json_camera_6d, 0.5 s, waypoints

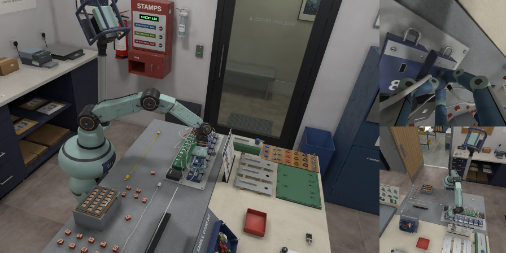R 39 260 1643, -17 98 2, -22 -2 -98, 4, tips 0 -3 141, 13 3 145, -13 3 145. Base. Camera 2023, 8 -85 -53
{"arm": {"position": [0.039, 0.260, 1.643], "rotation": [0.960, 0.173, -0.219, -0.218, -0.023, -0.976], "gripper": 0.004, "thumb": [0.000, -0.003, 0.141], "index": [0.013, 0.003, 0.145], "middle": [-0.013, 0.003, 0.145]}, "base": [0.000, 0.000, 0.000]}

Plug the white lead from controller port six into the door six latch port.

{"arm": {"position": [0.039, 0.260, 1.641], "rotation": [0.959, 0.178, -0.218, -0.227, 0.031, -0.973], "gripper": 0.029, "thumb": [0.000, -0.022, 0.147], "index": [0.020, 0.012, 0.147], "middle": [-0.020, 0.012, 0.147]}, "base": [0.000, 0.000, 0.000]}
